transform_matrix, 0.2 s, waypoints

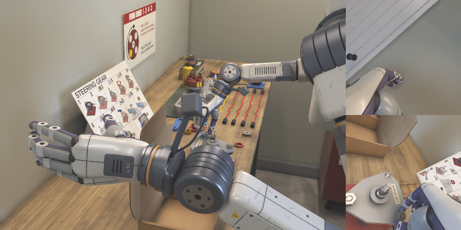R 530 -288 107, -1 -1 -100, 50 87 -1, 5, tips 12 31 123, 16 59 125, 6 44 70, -10 40 62, -21 40 56. L 400 467 458, 91 -40 3, -40 -91 -9, 96, tips 15 12 123, 21 -106 124, 4 -106 125, -13 -107 122, -28 -104 102. Base. Camera -19 886 725, 46 -79 -39, -86 -51 2
right matrix: -0.867 0.498 -0.012 0.530 0.498 0.867 -0.007 -0.288 0.007 -0.012 -1.000 0.107; gripper: 0.005; thumb: 0.012 0.031 0.123; index: 0.016 0.059 0.125; middle: 0.006 0.044 0.070; ring: -0.010 0.040 0.062; little: -0.021 0.040 0.056
left matrix: -0.062 -0.400 0.914 0.400 -0.070 -0.912 -0.404 0.467 0.996 -0.090 0.029 0.458; gripper: 0.096; thumb: 0.015 0.012 0.123; index: 0.021 -0.106 0.124; middle: 0.004 -0.106 0.125; ring: -0.013 -0.107 0.122; little: -0.028 -0.104 0.102
base: 0.000 0.000 0.000

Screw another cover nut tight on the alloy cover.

right matrix: -0.561 0.828 -0.002 0.531 0.828 0.561 0.001 -0.287 0.002 -0.001 -1.000 0.109; gripper: 0.000; thumb: 0.018 0.053 0.116; index: 0.020 0.037 0.116; middle: 0.006 0.044 0.067; ring: -0.010 0.040 0.059; little: -0.020 0.040 0.055
left matrix: -0.062 -0.399 0.915 0.400 -0.070 -0.912 -0.403 0.467 0.996 -0.089 0.029 0.458
